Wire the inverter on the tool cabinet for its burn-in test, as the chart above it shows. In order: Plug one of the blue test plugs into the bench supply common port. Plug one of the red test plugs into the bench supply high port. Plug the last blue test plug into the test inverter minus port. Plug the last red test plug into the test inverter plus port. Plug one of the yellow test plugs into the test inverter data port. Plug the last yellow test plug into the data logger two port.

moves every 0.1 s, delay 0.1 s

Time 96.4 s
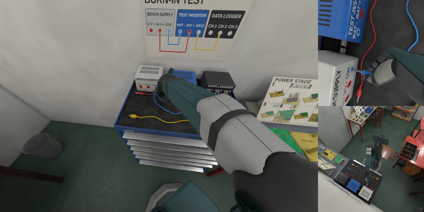C550 R497609366441543568551585490002t516535624i516560625m507545563e538541249 E555550

R501500504500500500500
hold
hold
hold
hold
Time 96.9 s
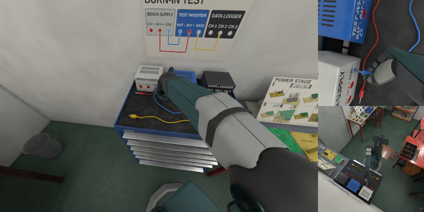C550 R497609368441543568551585490002t516535624i516560625m507545563e538542250 E555550

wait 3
R500500501t501512496i502488496m500500501
R500500503t501518494i503483494
R501500505i503482493m499500500
R501500506500500499500m500500499
R501499506t502517494
R501499508t503519493i504480492
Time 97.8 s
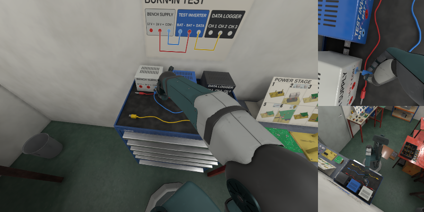C550 R497609369442544568552585490001t515536624i516560625m506545563e538543252 E555550

R501500509t504523491i505476490
R501501508t504527488i505473487
R501500506t505530486i506470485
R500500505500500500500t506533483i507466482
Rt507536480i508463479
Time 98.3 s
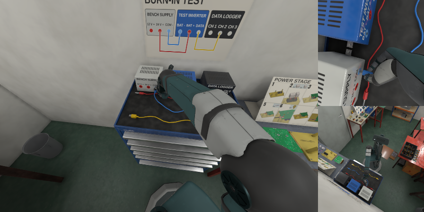C550 R498609372442544568552585489000t515537624i516560625m507545563e537544255 E555550

hold
R500501504t505527487i506471486
R499502502502499500500t502509497i502489497
R498502501504498500500t500498500i500501500
R498502500503498500500t500497500i500503500
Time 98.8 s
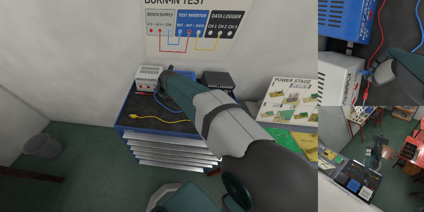C550 R498609372441543568552585491001t515537624i516560625m507545563e537544254 E555550

R498501499t500496500i500504500
R498501495
R499500490t499498500
R499499487500500501500t500498500i499500500m500500502
R498500488t500503501i500495500m499499512
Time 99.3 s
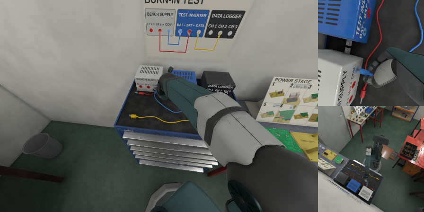C550 R497610369440542568552585493007t515532624i516564626m507545563e538542251 E555550

R499500492
Ri501494500
Rt500505500i501494500
R499500501t500505500i501494500
R500500503t500505500i501494500
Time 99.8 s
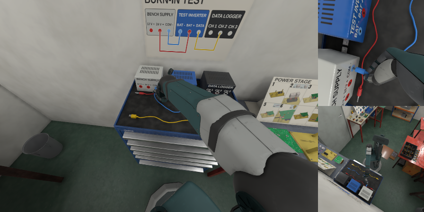C550 R497609366440542568552585493000t515537625i516558626m506544575e538541249 E555550

R501500505t500506499i500499499
R501500507t501507500
R501500509t502511497i502487496m500500499
R501500512501500500500t503519492i504477492m501500497
R502500515t505526487i506469487
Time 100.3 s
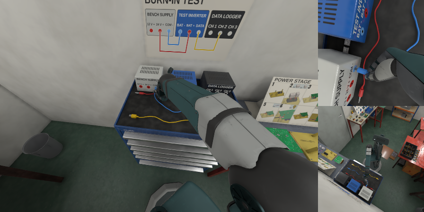C550 R497610368440542568552585493000t513540625i516558627m506544574e538542251 E555550

R502500517m500500497
R501499513500500500500m500500497
R501499512501500500500t504526489m500500497
Rt504525489m500500497
hold
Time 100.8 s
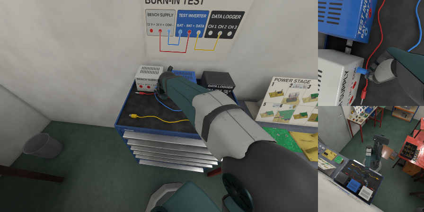C550 R497610371440543568553585493000t514541624i516556626m506544569e537544254 E555550

Rm500500497
R501499510
R501499505m500500497
R500499500
R500499498m500500497
R501499498
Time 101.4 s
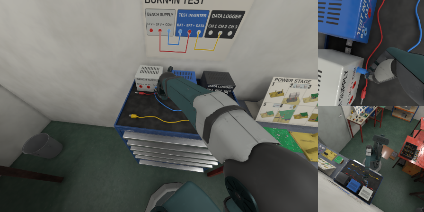C550 R497610370440543568552585493000t515541624i516555626m506544565e538543252 E555550

R501499498
R500499498
hold
R501499498500500500500
hold
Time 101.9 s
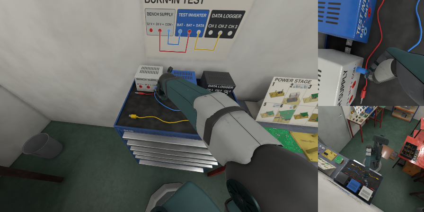C550 R496610370440542568552585494000t515541624i516555626m506544563e538542251 E555550

hold
R501499499i505473487m500501500
R501499500t502517493i504482492m500500502
Rt501501498i501497497m500499506
R502497499t499496500i497501499m500497508
R507492495502499500500t497485500i492514499m500499508
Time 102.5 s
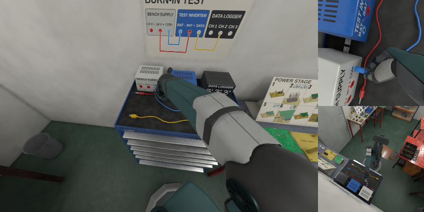C550 R496611369440543568553585493000t518540624i524554626m506544565e538543252 E555550

R509491485502496498500t498484500i495515499m500501506
R505492486504489493500t499487499m500500502
R499496494505481489500t500496500i499504500m500501502
R494498499506477486500t500501500i500499500
R492498500506475485500
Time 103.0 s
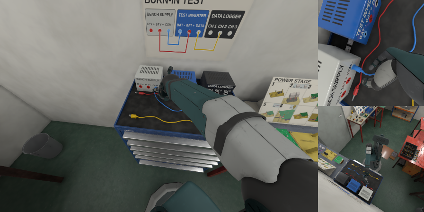C550 R498607364434545560560579507018t514524624i515570625m507543573e540540246 E555550

R490499501506474484500i500498500
R490499501507474484500t500493500i500507500
R489499501507474484500t500481500i500519500
R489498501507474484500t500470500i500535499
R488499501507474484500t501471499i501532498
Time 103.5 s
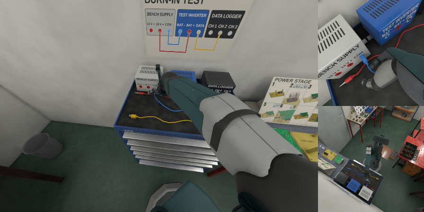C550 R493607364427561531567556548026t515519624i515576625m507544575e538541249 E555550

R488498501508474484500t501479498i501518498
R488498500508474484500i501505499
R486497501508474484500
R482497503508474485500
R476495504509475486500i507496503
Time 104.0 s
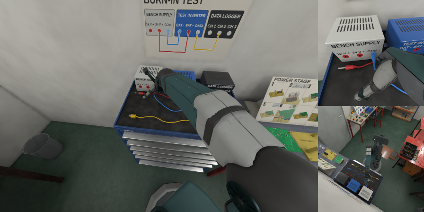C550 R489608363440579507549531582073t515489623i510609621m507544575e536543252 E555550

R471494505509476488500i508496503
R465493505509477489500i509496502
R495502502500500499500t500503501i510495503 B500500500
Ri511495503
Ri509499501
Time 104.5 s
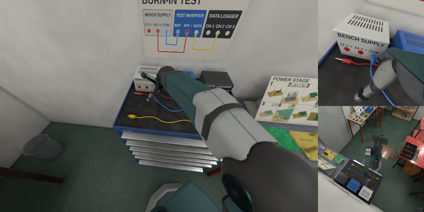C550 R493609363451587499537522590069t515489623i513600625m507544575e537543253 E555550

Ri508499501
R488501499
R490501499
hold
R491500498
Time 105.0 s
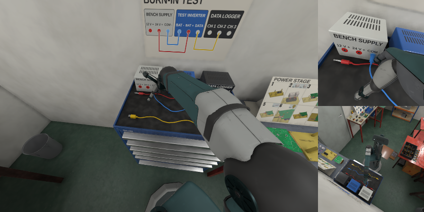C550 R493610363451587499537522590067t515491624i515602625m507544575e537543253 E555550

hold
R491500498
R492500498
R493500498
R494500498i506498501
R495500498i505498501
R495500499i504498501
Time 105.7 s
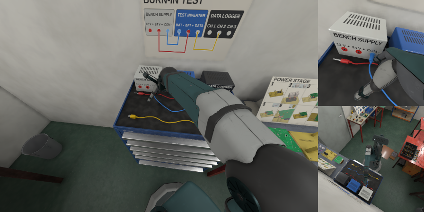C550 R494610362451587499537522590067t515491624i517603625m507544575e538543252 E555550

R497498498500499500500t500497499i504501500
R502494496500500500500i503502499
R504486495
R502476496501500500500i502501500
R494474498502497499500i502503499
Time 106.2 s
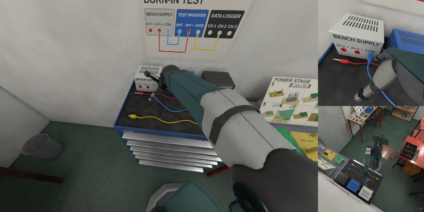C550 R496606361452587499537522590070t515488623i519603625m507544575e539542250 E555550

R482479499503492497500i499504498
R475486501504489496500i496502499
R471494503505487495500i495502499
R473503503505488496500
R478513503503491497500
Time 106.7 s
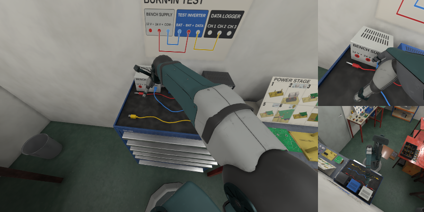C550 R485598361458591497521513597071t515488623i516605624m507544575e536542251 E555550

R486519502502494498500
R494520501
R499516500
R500507500
hold
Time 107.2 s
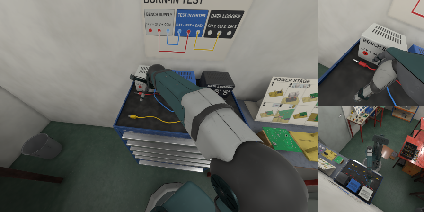C550 R480607362461592496514510598071t515488623i515606624m507544575e533545254 E555550

hold
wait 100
R498501500
R490508503500499500500
R482514506500498500500
R485517505500498500500
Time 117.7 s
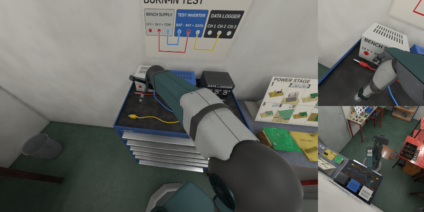C550 R478608363460592496514510599071t515488623i515606624m507544575e532546255 E555550

R493516501
R497509494499500500500
R498501489497500499500
R499498487497500499500
R499498487497500499500
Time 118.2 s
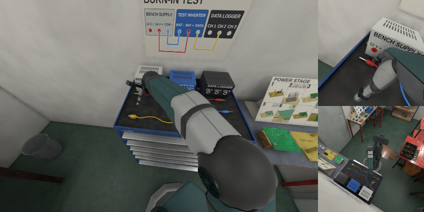C550 R474614361461592493512513598071t515488623i515606624m507544575e530547256 E555550

R498498488496500499500
R498497489497500499500
R499491494
R501486500t500510502i500495502
R504486506502499500500t500518502i500489502
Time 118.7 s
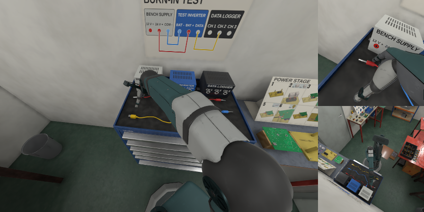C550 R473612356462592489512517598072t515488623i515606624m507544575e531546254 E555550

R507489509504498500500i500489501
R511494514508497499500t500512500i500488500
R514500517510497499500t500510500i500490500
R513503516509498499500t500513500i500488500
R511503512507498499500t500513500i500488500
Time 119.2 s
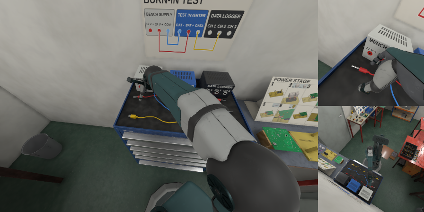C550 R478608362463593497508507599043t516508625i515589625m507544575e532545254 E555550

Rt500510500i500489500
R502500502502500500500t500508500i500488500
R501500500t500498500i500497500
R501500500500500500500t500504499i500494499m500500499
Rt500504500i500495500
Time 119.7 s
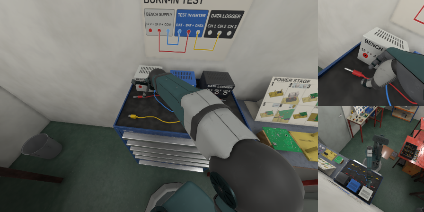C550 R481609366464593503507500600021t515522625i516572626m507544575e533545255 E555550

Rt500505499i500495499
Rt500508498i500492498m500500497
R498501500500499500500t500502500i500498500m500500501
R488508501500496498500t499499501i499501501
R479516503500493496500t500501500i500500501m500500501
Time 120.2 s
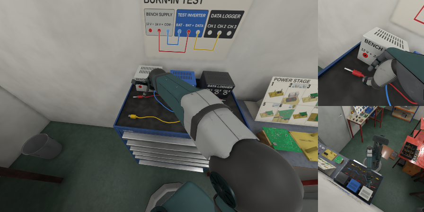C550 R480609366464593502506500600010t516529623i516565624m507544572e533545255 E555550

R482519503500494497500t500499500i500501500m500500501
R490516501500496498500
R496508500
R498503500
hold
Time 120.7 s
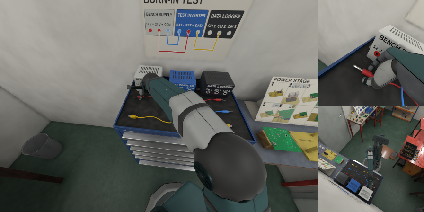C550 R474617367469595499497500600013t515527624i515567625m507543575e529550260 E555550

Rt500504500i500496500
hold
hold
Rt500504500i500496500
Rt500504500
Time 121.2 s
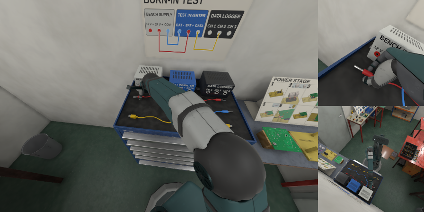C550 R473617367469595499497500600009t515529624i516564625m507543575e529550260 E555550

Ri500496500
Rt499504500i500496500
Rt499505500i500496500
Rt500503500i500501500
Rt500505498i501496498m500500499
